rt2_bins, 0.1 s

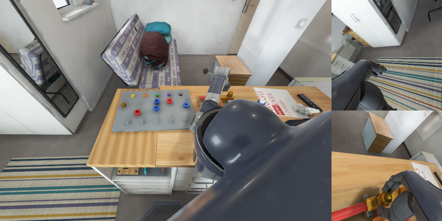R 311 -778 986, -1 1 -100, 3 -100 -1, 31, tips 15 25 124, 24 71 125, 7 72 125, -10 40 58, -22 40 52. L 422 330 1065, 0 0 -100, -100 0 0, 96, tips 15 12 123, 21 -106 124, 4 -106 125, -13 -107 122, -28 -104 102. Base. Head -45 48. Camera 88 -56 1550, 47 -47 -74, -71 -71 0

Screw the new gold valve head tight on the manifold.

0 128 128 128 128 128 169 168 128 128 128 128 127 128 128 128 128 128 127 131 128 127 130 128 128 128 128 128 128 0 128 128 128 128 128 128 128 128 128 128 128 128 128 128 128 128 128 128 128 128
